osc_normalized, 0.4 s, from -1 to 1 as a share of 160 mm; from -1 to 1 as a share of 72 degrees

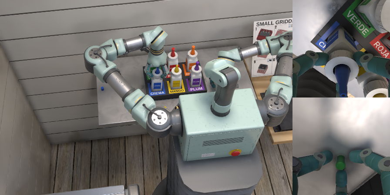R 404 -132 17, 5 1 -100, -11 99 1, 29, tips 0 -23 146, 19 11 146, -19 12 147. L 432 175 155, -1 -1 -100, 97 -26 -1, 40, tips 0 28 146, 22 -15 145, -26 -14 146. Base. Camera -661 318 1497, 58 -5 -81, -11 -99 -2

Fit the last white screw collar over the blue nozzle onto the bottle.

[0.000, 0.000, 0.000, 0.000, 0.000, 0.000, 0.58, 0.000, 0.000, 0.000, 0.000, 0.000, 0.000, 0.000, 0.000, 0.000, -0.003, 0.012, -0.004, -0.004, -0.003, -0.679, 0.63, 0.000, 0.000, 0.000, -0.015, -0.008, -0.010, -0.003, 0.007, 0.002, 0.000, 0.000, 0.000]
